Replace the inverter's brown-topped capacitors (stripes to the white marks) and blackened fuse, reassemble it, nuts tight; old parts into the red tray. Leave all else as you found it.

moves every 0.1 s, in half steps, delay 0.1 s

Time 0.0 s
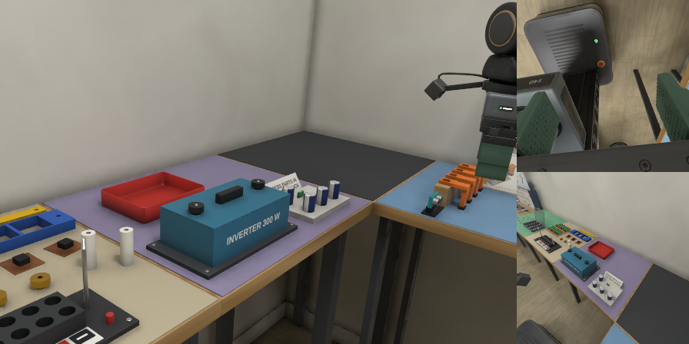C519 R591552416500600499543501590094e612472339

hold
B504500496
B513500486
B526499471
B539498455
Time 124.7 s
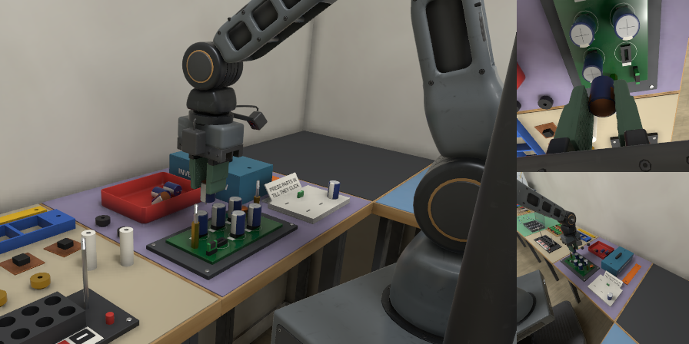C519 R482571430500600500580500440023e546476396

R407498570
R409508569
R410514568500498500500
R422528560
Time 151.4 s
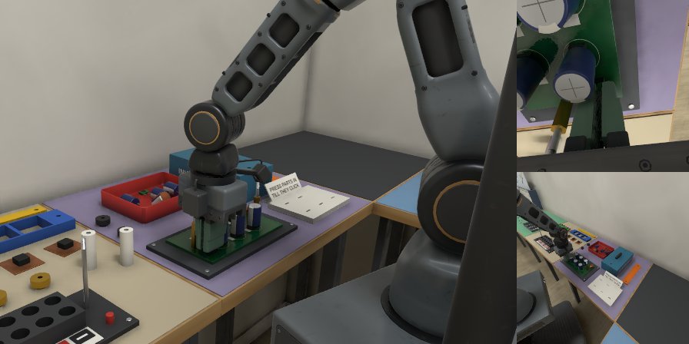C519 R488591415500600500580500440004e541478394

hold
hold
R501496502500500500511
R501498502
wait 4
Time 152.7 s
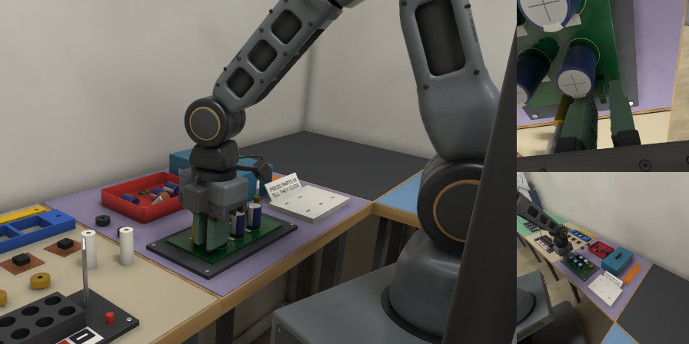C519 R488588415500600500580500440015e542477394

R502404511500494500536
R506396536500482500500
R510408565500468500500
R513428593499460498500
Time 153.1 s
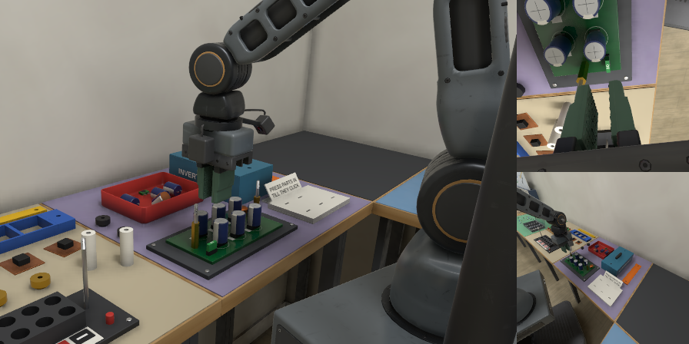C519 R488569420500600500585500447015e553474390

R516450608501456497500
R515470615502456499500
R517480621500454500500
R518490623500454500500
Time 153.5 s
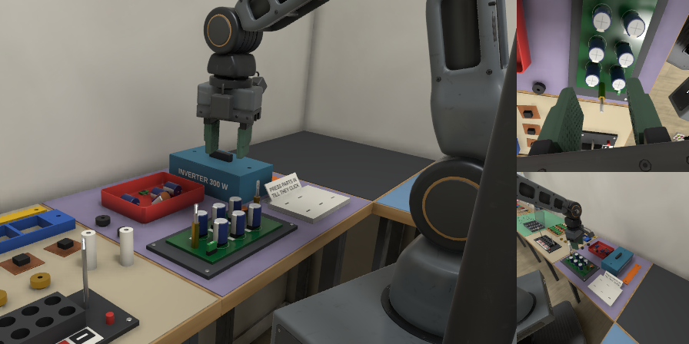C519 R491559442500600500597500477048e554474394

R516498624502454499500
R515502623502454499500
R516506624502454499500
R516512624502456499500
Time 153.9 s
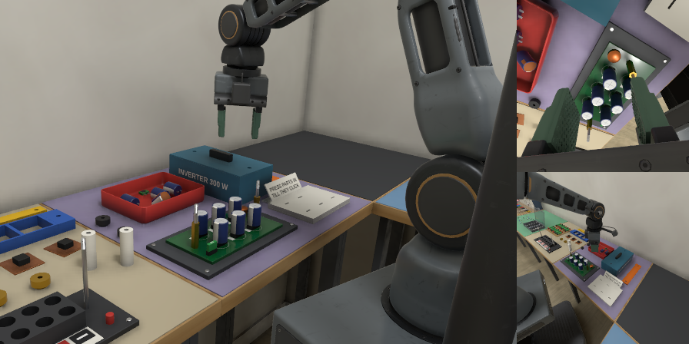C519 R494558464500600500600500506051e548478406

R516514624502454499500
R516518620502454499500
R517524621502454499500
R517534621500454500500
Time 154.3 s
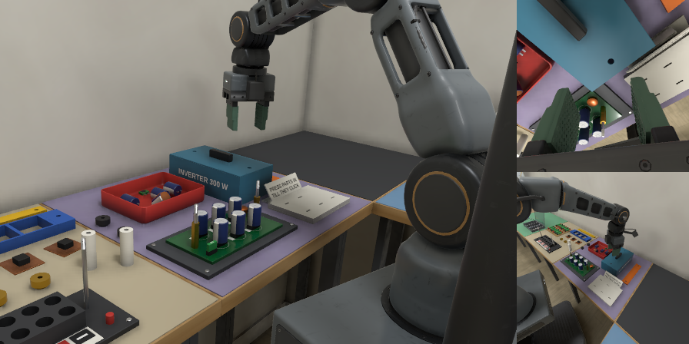C519 R497560490500600500593500538051e543487422

R515542618500454500500
R512558610502454499500
R512570599502456499500
R510582576500464500500
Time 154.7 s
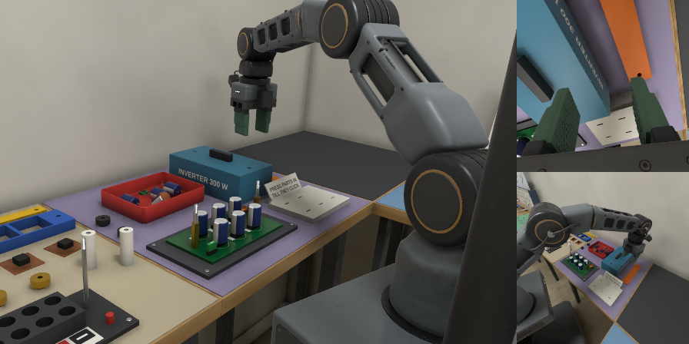C519 R500569514500600500575500566051e539504440

R507584552500474500500
R501568528503486501500
R500546512503494501500
R499522503
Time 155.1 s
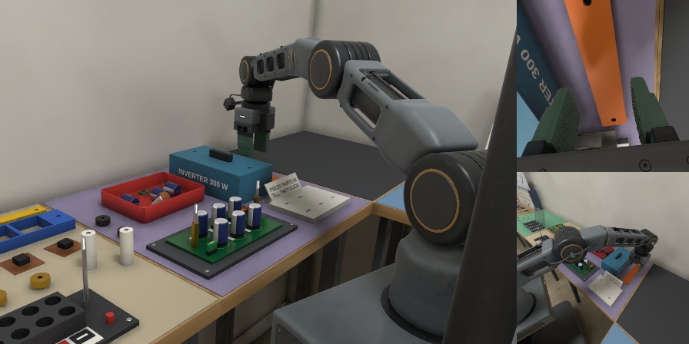C519 R501585526500600500560500580051e537522450

hold
hold
hold
R498512501
R496528500
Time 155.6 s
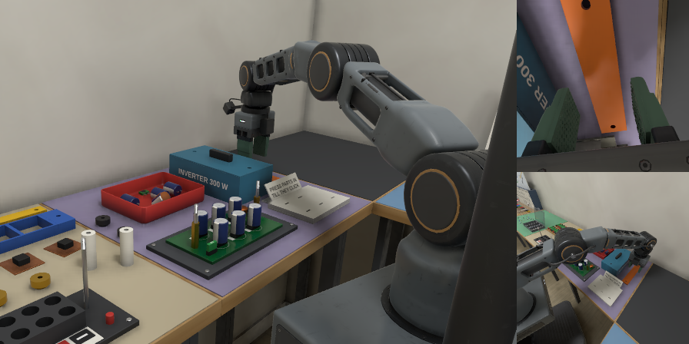C519 R502587526500600500560500580051e537522450

R496544500
R497550499
R498542501
R498526501
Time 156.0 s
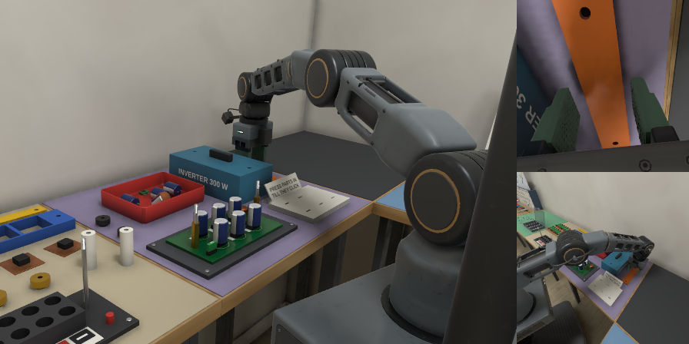C519 R501595526500600500560500580051e536526451

R500512500
hold
hold
R500498500500502500460
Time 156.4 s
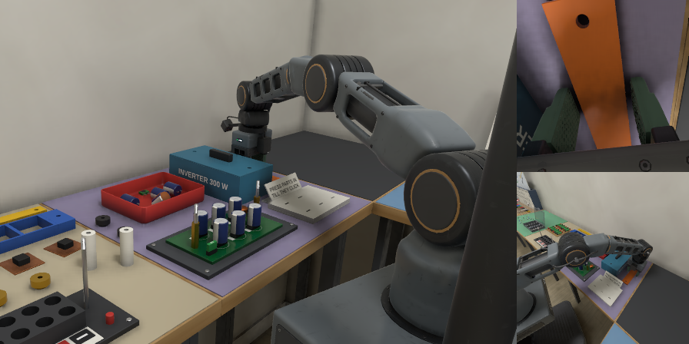C519 R501599526500600500560500580051e536528452

R500500500500502500460
R500500500500500500460
hold
R500500500500500500460
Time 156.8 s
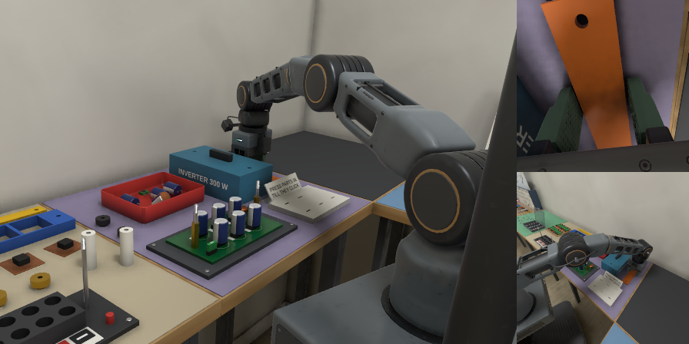C519 R501599526500600500560500580041e536528452

R500500500500500500490
R500500500500500500490
R500500500500500500490
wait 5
R500482500
R499458498500502500500
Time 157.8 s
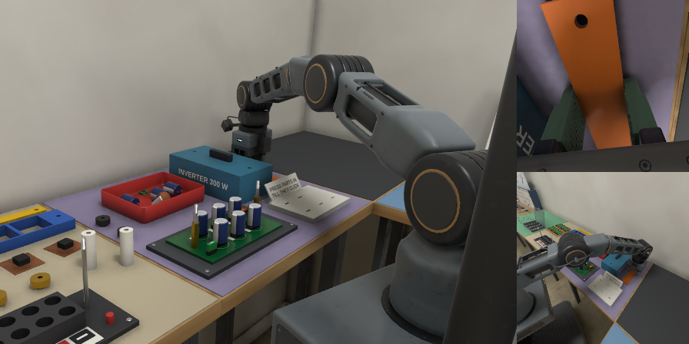C519 R501599526500600500560500580039e536528452

R500424493500508500500
R500402481500518500500
R497398454500536500500
R494410426500552500500
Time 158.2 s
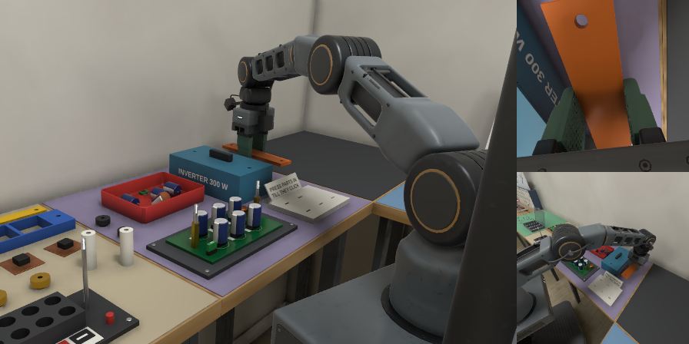C519 R501582523500600501568500573039e537520449

R491434402500558500500
R492456389498560501500
R491474380498562501500
R492486378498562501500
